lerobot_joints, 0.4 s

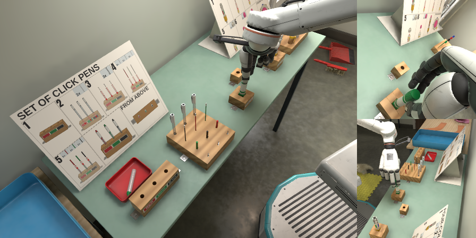R joints -40 8 108 -63 79 82, 543 239 142, -1 0 -100, 68 -73 -1, 28, tips 21 42 176, 34 91 178, 9 91 178, -14 57 94, -31 56 84. Torso joints 423. Camera 55 743 733, 57 -26 -78, -47 -88 -5
{"j1.pos": -39.7, "j2.pos": 7.8, "j3.pos": 108.4, "j4.pos": -62.6, "j5.pos": 78.9, "j6.pos": 81.9, "grip.pos": 20, "thumb_x.pos": 20.8, "thumb_y.pos": 41.8, "thumb_z.pos": 176.3, "index_x.pos": 33.6, "index_y.pos": 90.8, "index_z.pos": 178.4, "middle_x.pos": 8.9, "middle_y.pos": 90.9, "middle_z.pos": 177.8, "ring_x.pos": -14.0, "ring_y.pos": 57.1, "ring_z.pos": 93.6, "little_x.pos": -30.7, "little_y.pos": 55.8, "little_z.pos": 84.0, "t1.pos": 423.3}

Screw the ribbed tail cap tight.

{"j1.pos": -32.7, "j2.pos": -4.4, "j3.pos": 122.5, "j4.pos": -50.3, "j5.pos": 43.2, "j6.pos": 55.7, "grip.pos": 20, "thumb_x.pos": 20.8, "thumb_y.pos": 42.0, "thumb_z.pos": 176.3, "index_x.pos": 33.6, "index_y.pos": 90.8, "index_z.pos": 178.4, "middle_x.pos": 8.9, "middle_y.pos": 90.5, "middle_z.pos": 177.7, "ring_x.pos": -14.0, "ring_y.pos": 57.1, "ring_z.pos": 93.6, "little_x.pos": -30.5, "little_y.pos": 55.7, "little_z.pos": 84.0, "t1.pos": 423.2}
